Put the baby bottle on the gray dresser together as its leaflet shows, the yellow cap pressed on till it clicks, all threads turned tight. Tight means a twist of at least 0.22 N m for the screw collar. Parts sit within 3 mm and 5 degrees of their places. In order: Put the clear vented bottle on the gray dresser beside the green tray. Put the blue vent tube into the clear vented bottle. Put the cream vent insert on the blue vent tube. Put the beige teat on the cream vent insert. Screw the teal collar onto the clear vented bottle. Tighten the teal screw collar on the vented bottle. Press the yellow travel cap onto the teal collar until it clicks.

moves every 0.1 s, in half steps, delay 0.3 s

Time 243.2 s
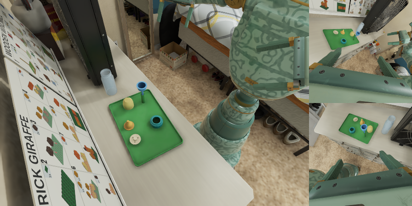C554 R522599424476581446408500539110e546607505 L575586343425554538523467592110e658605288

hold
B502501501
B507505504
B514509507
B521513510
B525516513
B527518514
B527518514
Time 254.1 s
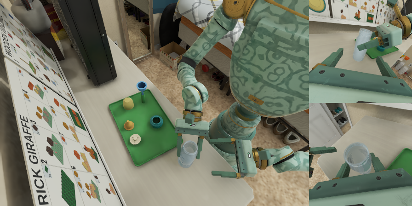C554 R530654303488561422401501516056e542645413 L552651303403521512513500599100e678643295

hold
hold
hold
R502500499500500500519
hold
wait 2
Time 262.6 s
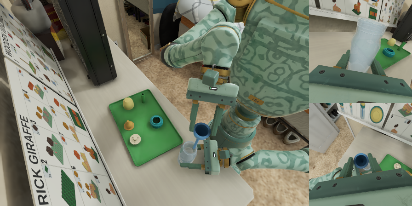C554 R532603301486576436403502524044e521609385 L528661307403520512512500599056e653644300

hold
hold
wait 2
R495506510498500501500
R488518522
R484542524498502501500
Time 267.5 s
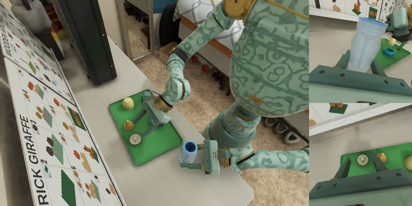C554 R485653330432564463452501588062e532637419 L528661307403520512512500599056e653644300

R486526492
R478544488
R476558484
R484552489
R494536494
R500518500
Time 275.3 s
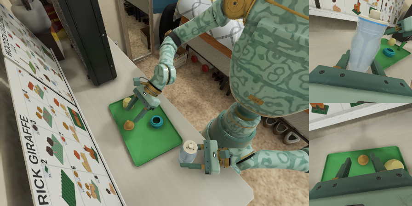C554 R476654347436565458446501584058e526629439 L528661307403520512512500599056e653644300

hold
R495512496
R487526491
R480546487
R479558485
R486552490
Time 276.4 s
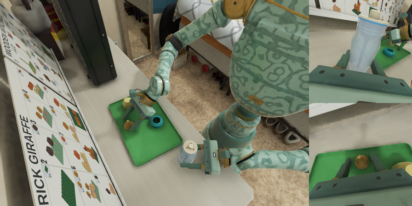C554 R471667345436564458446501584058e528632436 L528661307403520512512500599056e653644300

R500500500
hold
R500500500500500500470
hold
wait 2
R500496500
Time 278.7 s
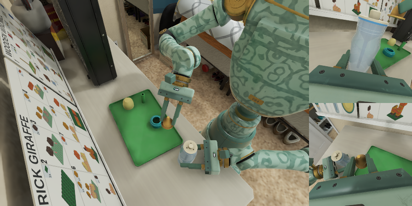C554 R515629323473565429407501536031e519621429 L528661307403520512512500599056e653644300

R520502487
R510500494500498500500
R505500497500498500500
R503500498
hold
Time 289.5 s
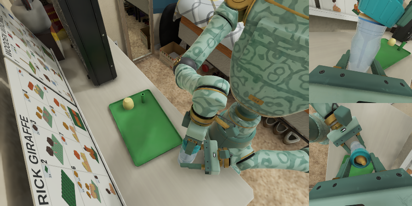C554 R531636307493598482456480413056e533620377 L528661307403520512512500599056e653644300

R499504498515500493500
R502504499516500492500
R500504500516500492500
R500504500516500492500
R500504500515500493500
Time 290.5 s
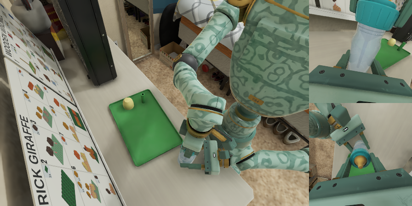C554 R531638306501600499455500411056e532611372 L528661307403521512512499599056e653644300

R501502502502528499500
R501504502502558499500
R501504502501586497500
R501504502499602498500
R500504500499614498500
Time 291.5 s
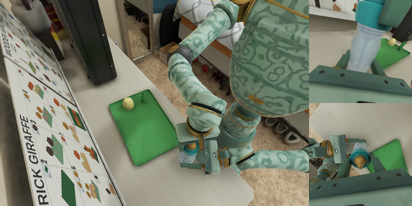C554 R531638306501600499400501497056e526604374 L528661307403521512512499599056e653643300

R498506501499616498500e492484503
R498506501499616498500
R498506501497616499500
R497506502498616501500e494486502
R497506502498616501500
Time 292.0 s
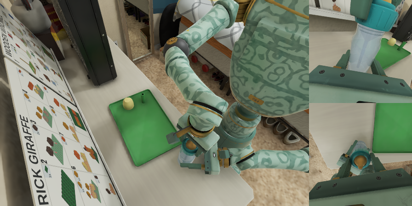C554 R531638306500600498447501585056e523598376 L528661307403521512512500599056e653643300

R497506502498616501500
R497506502497614502500
R497508502497614502500
R495506503498616501500
R495506503499616503500
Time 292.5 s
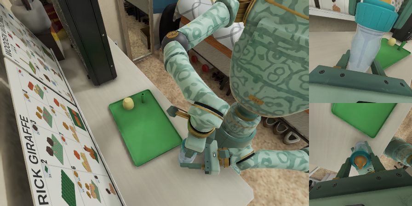C554 R531638306499600500547501588055e521592376 L528661307403521512512500599056e653644300

R495508503499616503500
R495508503499616503500
R493508504499616503500e498482501
R494508506500616504500e500482500
R494508506500616504500
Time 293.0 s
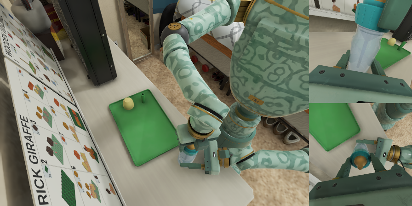C554 R531638306500600501600500505055e520584376 L528661307403521512512500599056e653644300

R494508506500618504500
R494508506500616504500
R494508506502614503500
R494508506502616503500
R494508506502616503500
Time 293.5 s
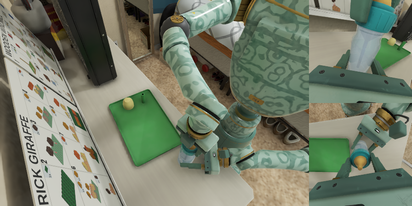C554 R531638306502600500555499416055e520578376 L528661307403521512512500599056e653643300

R494508506502616503500e507464496
R494510506501612502500
R495510508501594502500e512458493
R495510508502574503500e535420480
R492510510502560503500e556400469
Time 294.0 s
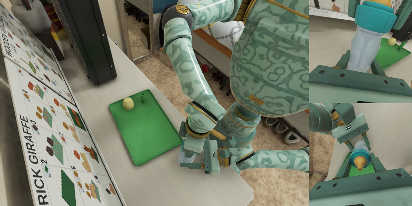C554 R532638306503600500456501410055e521570375 L527661307403521512512501599056e653643300

R489510509502556503500e567410467
R488510510502542503500e557440471
R488508507503520505500 L503504498
hold
hold
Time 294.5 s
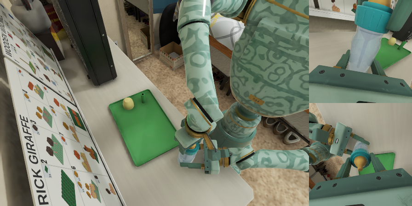C554 R532638305504600498412502452055e530551370 L527661307403521512512501599056e653644300

hold
R498500501500500500500
hold
hold
hold
R500500500500500500500
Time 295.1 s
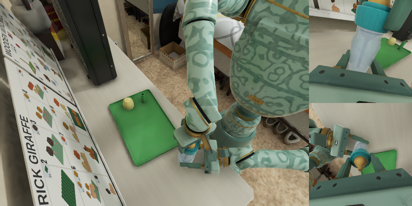C554 R532638305504600498410503456055e534548369 L527661307403521512512501599056e653644300

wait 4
R500500500
hold
hold
hold
R500500500500500500513
hold
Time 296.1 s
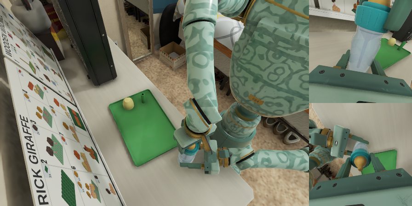C554 R532638305504600499410503457055e534548368 L527661307403521512512500599056e653644300

hold
hold
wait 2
R499500503499488503500
R495504508500462504500e477518512
R496508509502434503500e454546522
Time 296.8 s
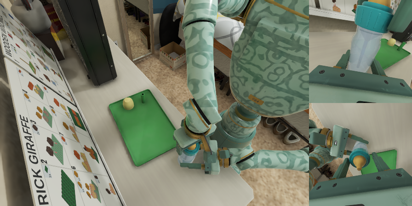C554 R532638305504600499410503457068e534548368 L528661307403520512512500599056e653644300

R496506505501410502500e449558525
R497502502500394500500
R498500501501386497500
R502500499501388497500
R500500500501386497500
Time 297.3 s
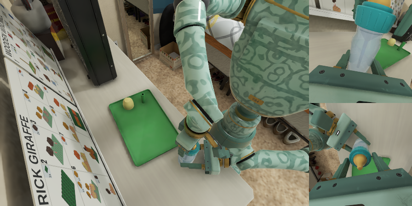C554 R531639306502600500436501423068e527556372 L528661307403520512512499599056e653644300

R500500500500386500500
R501500502500384500500
R501502502502384499500e492524505
R499502503502386499500
R499502503502386499500
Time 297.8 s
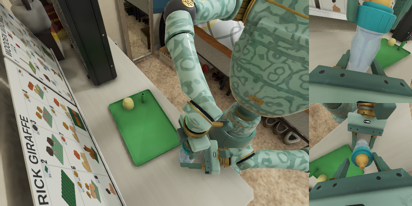C554 R530639306502600500532499405069e522565375 L528661307403520512512500599056e653644300

R499502503502384499500
R499500503502386499500
R499500503500386500500
R500500500500384500500
R502500499502384499500
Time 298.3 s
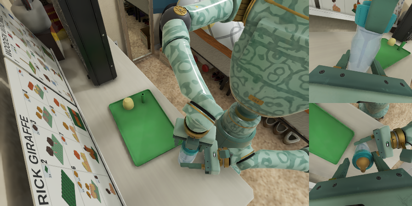C554 R530640307502600500598498480069e520573376 L528661307403520512512500599056e653644300

R502500499502386499500
R500500500499386498500
R500500500499386498500
R501500502500386500500
R501500502500386500500
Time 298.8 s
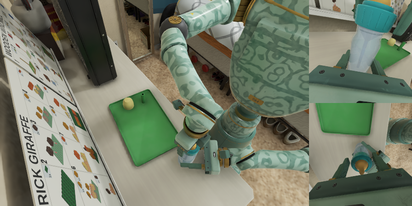C554 R530640307502600501566498575068e519580377 L528661307403520512512499599056e653644300

R500500500500386500500
R500500500502386499500
R501500502502384499500
R499502503502384499500
R498502504500386500500
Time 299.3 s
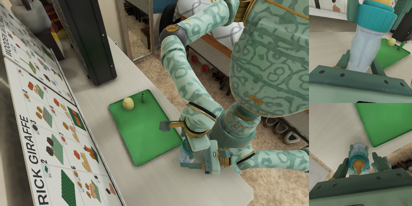C554 R530640307502600500470500595069e519588377 L528661307403520512512500599056e653644300

R498502504500386500500
R497500502502384499500
R498500501502388499500
R500500500500394500500
R502500499500408500500
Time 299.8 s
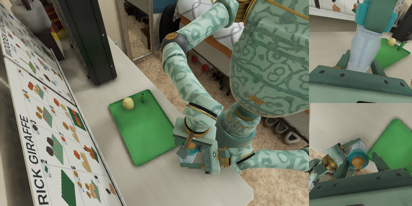C554 R530640307502600500403502523069e521595377 L528661307403521512512500599056e653644300

R503500501502424499500
R500500500502444499500
R500500500500472500500
hold
hold
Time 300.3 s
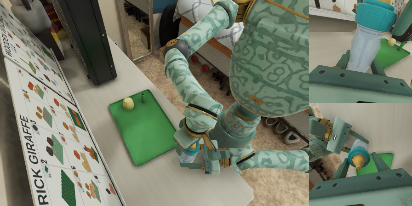C554 R530640308501600501421502439068e523600376 L528661307403520512512499599056e653644300

R500500500500500500460
R500500500500500500460
R500500500500500500460
R500500500500500500490
R500500500500502500490
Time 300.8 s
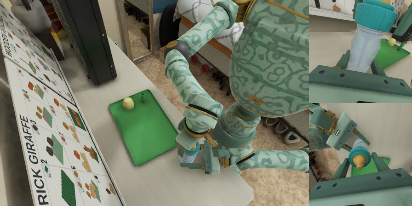C554 R530640308501600501429502429066e523601376 L528661307403520512512499599056e653644300

R500500500500522500490
R500500500498550501500
R498500501498580501500
R497500499497602502500
R496502498495614503500
R494502499496616505500
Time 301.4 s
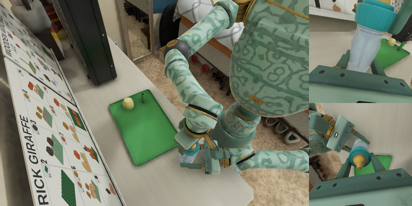C554 R530640308502600502419502442055e523599376 L528661307403520512512499599056e653644300

R490502499497616507500
R488502500498616508500
R487502501501618509500
R485504502501616509500
R485504502501592509500
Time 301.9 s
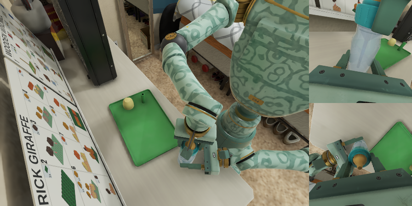C554 R531640307504600499406504534055e520594378 L527661307403521512512499599056e653644300

R487504506503562508500
R487504506504544507500
R487504506504542507500
R488504507504540507500
R489504509504542507500
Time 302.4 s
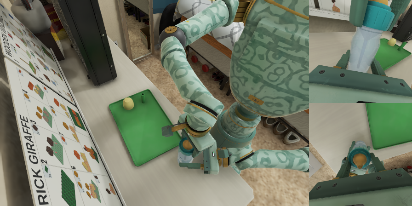C554 R531640307502600497464503593055e519589378 L527661307403521512512501599056e652644300

R489506509505564504500
R488506507505594504500
R489506509503612505500
R489506509503618505500
R491506508500618504500
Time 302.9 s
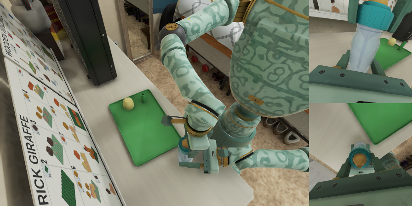C554 R530640307500600498505502600055e518586378 L527661308403520512512502599056e652644300

R491508508500618504500
R490508506500616507500
R490508506499616510500
R489508505499618510500
R487508506499618510500
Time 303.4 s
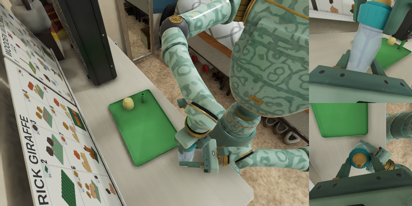C554 R530640307501600501588499548055e519578376 L527661308403520512513504599056e652644300

R485508507500618512500
R486508509501618513500
R488508510503616512500
R490508511506616510500e516462488
R490508511507596507500
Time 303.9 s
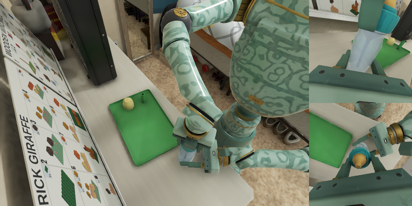C554 R531640307504600501586497449056e520572376 L527661308403520512513502599056e653644300

R490508511507574507500
R493506511507562507500
R495506510506560506500
R496506509508558505500
R496506509507558503500
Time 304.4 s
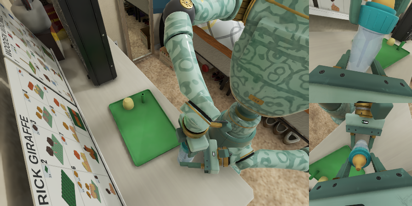C554 R530640307503600499514499401056e522565375 L527661308403520512513500599056e653643300

R496506509507558503500
R495506508505558504500
R497506507504558502500
R497506507502558503500
R496506505502560503500
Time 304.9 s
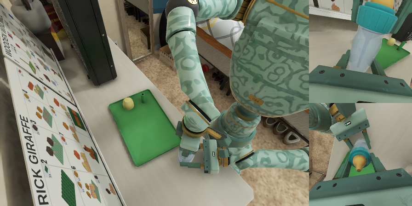C554 R530640307502600500462501408056e523561374 L527661308403521512512499599056e653644300

R496506505502558503500e522472486
R495506503501544502500e530462484
R495506503500528504500
R492504503500514504500e516482492
hold
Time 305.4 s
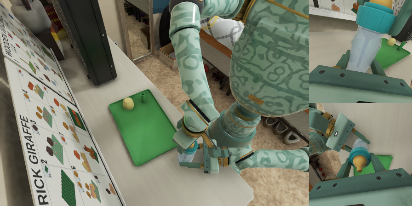C554 R530640307503600501421503439056e527556372 L527661308403521512512500599056e653643300

hold
hold
R500500500500500500500
hold
hold
hold
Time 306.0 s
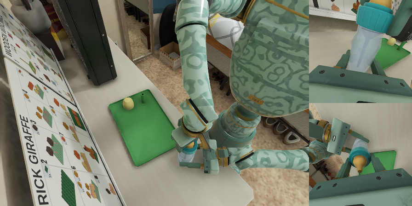C554 R530640307504600501414503449056e530552371 L527661308403521512512500599056e652644300

hold
R500500500
hold
hold
hold
R500500500
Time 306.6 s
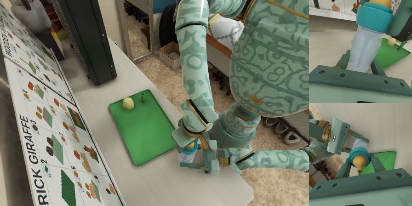C554 R531640307504600501414504449056e530552370 L527661307403521512512500599056e653644300

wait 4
R500500500500500500512
hold
hold
hold
R499500503499486503500e492506505
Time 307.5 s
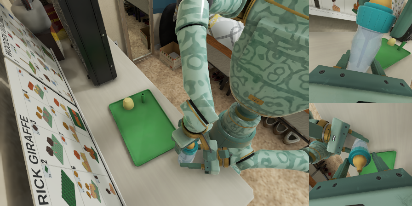C554 R530640307504600501414504449068e530552370 L528661307403520512512500599056e653644300

R495502503499460503500e480520513
R493504504499430503500
R497504502500406500500e468544517
R500500500501392497500
R500500500501390497500
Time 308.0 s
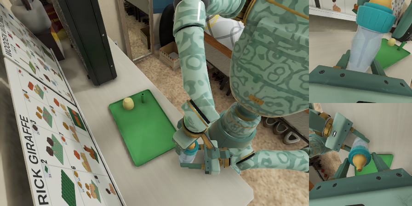C554 R530641307502600501425502434068e528554371 L528661307403520512512499599056e653644300

R501500502501398497500
R502502503501414497500
R500502504503442498500
R499502506503474501500
R500502507503492501500
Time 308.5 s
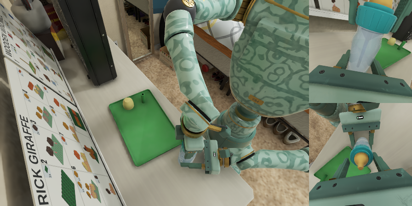C554 R529641307501600500508500400069e522564375 L528661307403520512512501599056e653644300

hold
hold
R499504506503500501460
R499504506503500501460
R496506509503502501460
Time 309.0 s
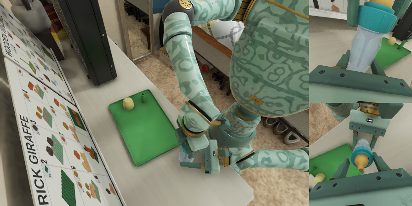C554 R529641307502600500527500404069e521566376 L528661308403521512512502599056e653644300

R496504509503502501490
R495504508506516501490
R497504507506542501490
R498504508504558502500
R496504509502562503500
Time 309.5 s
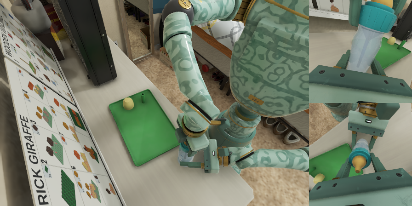C554 R529640307502600499526498403056e521566376 L527661308403521512513502599056e653644300

R495504508502560503500
R497504507504560502500
R496504505504560502500
R498504504502560503500
R496502505500560504500
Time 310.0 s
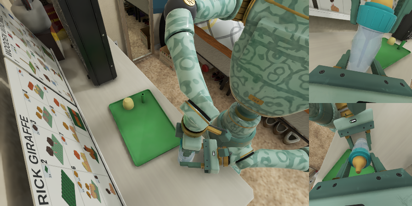C554 R530641307502600500478500403056e522563375 L527661308403521512513501599056e653644300

R498502504500562504500
R497502502501556502500e515476493
R498502501499550503500
R496502500500536504500
R496502500
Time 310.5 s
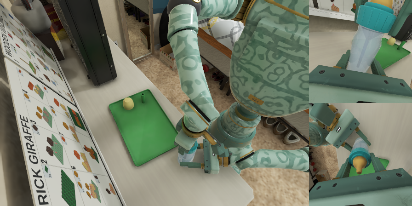C554 R530641308503600501432502427056e525559374 L527661308403520512513501599056e653644300

hold
hold
R500500500500500500500
hold
hold
hold
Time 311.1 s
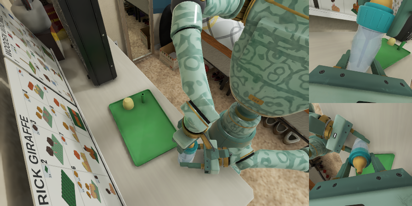C554 R530641307503600501420503441055e527556372 L527661308403520512512500599056e653644300

R500500500500500500500
hold
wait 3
R500500500500500500500
hold
hold
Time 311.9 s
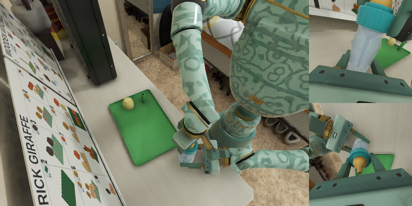C554 R530641307503600502420504440055e527557372 L528661307403520512512500599056e653644300

hold
R500500500500500500513
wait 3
R501498502498494501500
R497500502497470502500
R495502503498440501500
R497502502500410500500
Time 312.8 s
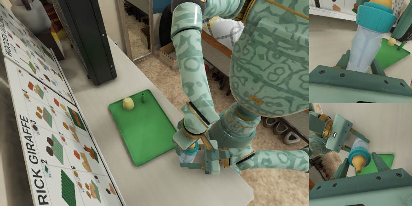C554 R530641307503600502420504440068e527557372 L528661307403520512512499599056e653644300

R500500500501394497500
R503500501501388497500
R501500502501396497500
R501500502502412499500
R499502503502434499500
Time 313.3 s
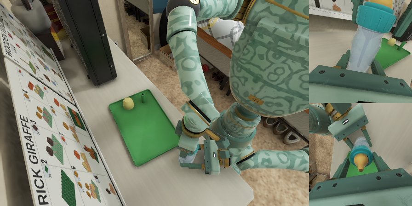C554 R530641308502600501468501405069e523561374 L528661307403520512512499599056e653644300

R499502506502464499500
R499502506
hold
hold
R499502506503502501460
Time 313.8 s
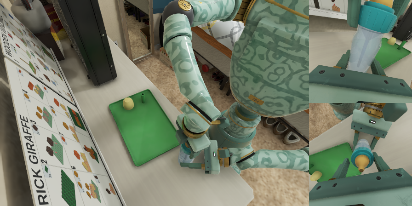C554 R530641307502600500535499406070e521567376 L528661307403521512512501599056e653644300

R499502506503502501460
R499502506503500501460
R496504509503500501490
R498504508504510502490
R497504507504536502490
